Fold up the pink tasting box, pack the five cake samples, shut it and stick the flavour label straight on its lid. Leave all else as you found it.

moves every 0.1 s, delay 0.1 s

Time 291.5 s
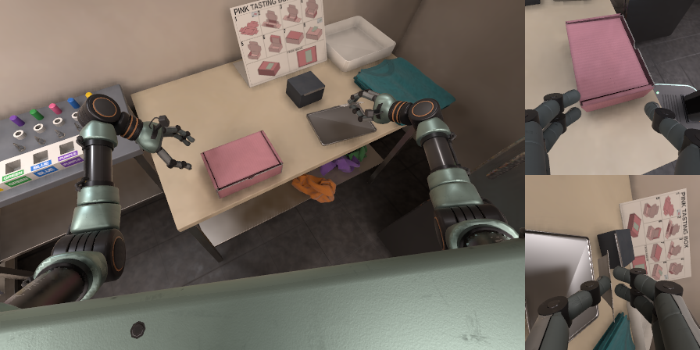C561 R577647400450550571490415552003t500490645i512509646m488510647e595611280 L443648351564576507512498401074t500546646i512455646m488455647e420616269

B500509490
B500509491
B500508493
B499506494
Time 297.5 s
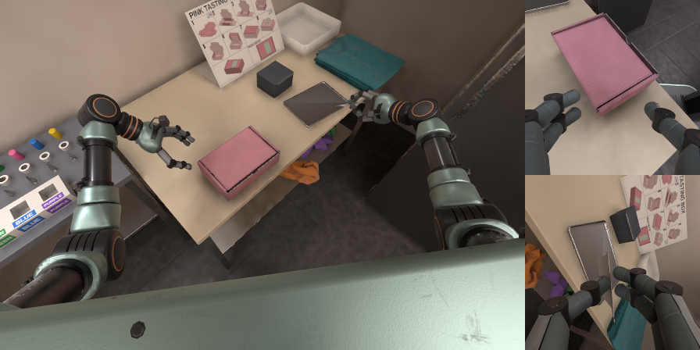C561 R576647400450550571490415552003t500489645i512509646m488510647e595611280 L443648351564576507512498401074t500546646i512455646m488455647e419616270

hold
hold
hold
Rt500501499
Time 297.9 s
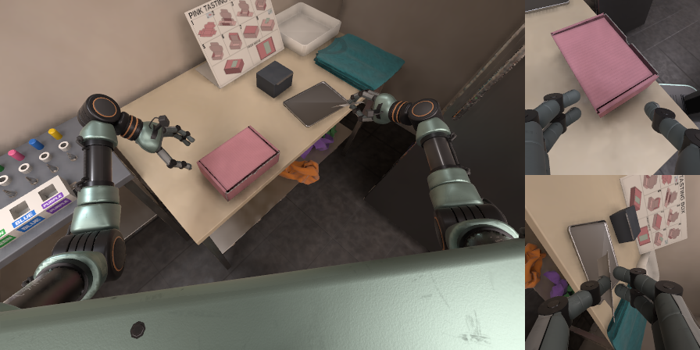C561 R576647400450550571490415552003t500489645i512509646m488510647e595611280 L443647351564576507512498401074t500546646i512455646m488455647e419616270

hold
hold
hold
hold
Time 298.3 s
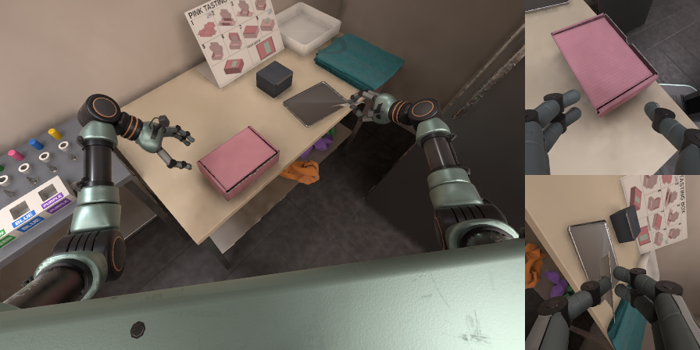C561 R576647400450550571490415552002t500490644i512509646m488510647e595611280 L443648351564576507512498401074t500546646i512455646m488455647e419616270

R478498490501496500500 L510499504501498495500t500495500i500505501m500505500
R457499482501493501500 L521499508503496491500
R448499478502491501500 L525499510503494489500i500505500
R449498478502491501500t500499500 L525499510503494488500t500495500i500505500m500505500
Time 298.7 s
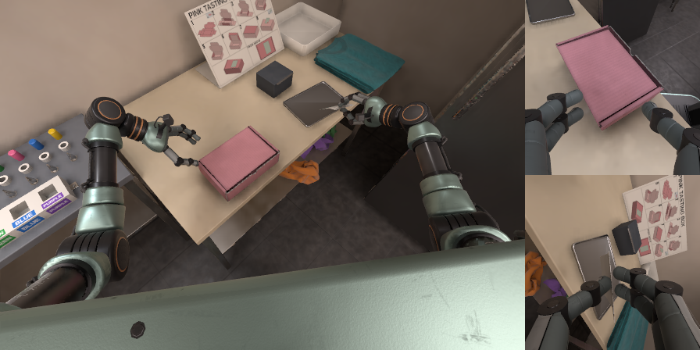C561 R565647396445549568488415551002t500490644i512509646m488510647e593613277 L448647354570571511516499401067t500542646i512459647m488459647e420617269

R447499478502491501500 L526499511503494488500t500495500i500505500m500505500
R448499479501491501500 L526500511503495488500t500495500i500505500m500505500
R449499479501490501500 L525500511503495488500t500495500i500505500m500505500
R448499478502490501500 L524500510503494489500t500495500i500505500m500505500
